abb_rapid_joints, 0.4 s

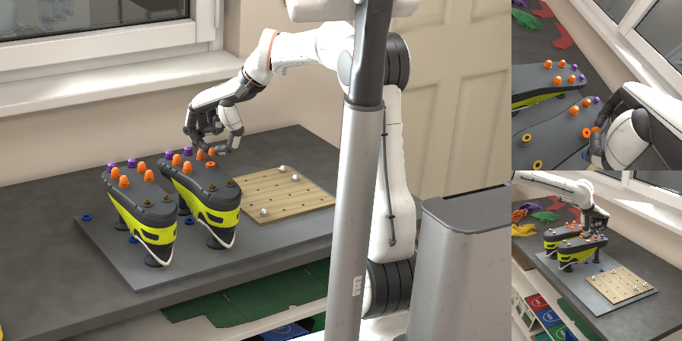R joints 5 10 100 20 52 -73, 658 49 182, 0 1 -100, 82 57 1, 3, tips 24 49 154, 26 81 157, 9 64 89, -14 61 79, -31 59 72. Torso joints 395. Base. Camera -916 758 981, 80 -42 -44, -45 -89 4
MoveAbsJ [5.3,10.2,99.8,19.9,52.3,-72.6], vmax, fine, tool0;
g_MoveTo 2.8;
Set_thumb [24.5,48.7,154.2];
Set_index [25.7,81.1,156.7];
Set_middle [8.9,64.5,88.8];
Set_ring [-14.0,61.2,79.2];
Set_little [-31.0,59.3,71.8];
Set_torso [394.7];
Set_base [0.0,0.0,0.0];

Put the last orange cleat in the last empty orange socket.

MoveAbsJ [4.6,9.9,102.3,21.6,50.0,-73.4], vmax, fine, tool0;
g_MoveTo 0.0;
Set_thumb [25.1,55.0,151.6];
Set_index [27.2,74.6,153.8];
Set_middle [9.0,64.5,88.7];
Set_ring [-14.4,60.9,79.4];
Set_little [-30.3,59.0,72.2];
